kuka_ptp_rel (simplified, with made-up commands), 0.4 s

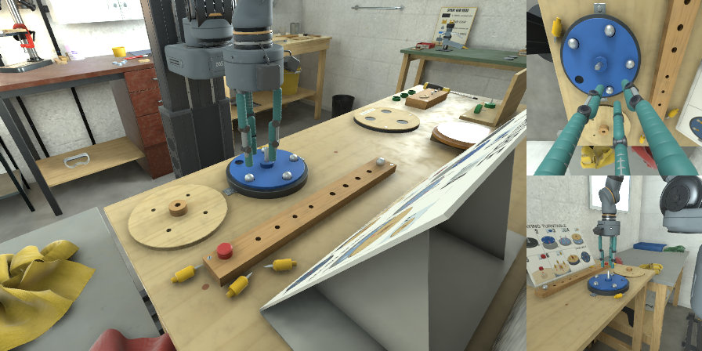R joints 23 -4 31 118 -9 35 18, 514 -168 946, 1 0 -100, 73 69 1, 41. Torso joints 817. Base. Camera 911 -472 1213, -66 52 -54, 63 77 -3

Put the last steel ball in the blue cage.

PTP_REL {A1 -9.57, A2 -2.32, A3 0.80, A4 -8.29, A5 -2.38, A6 8.76, A7 9.47}
GRIP(45.6)
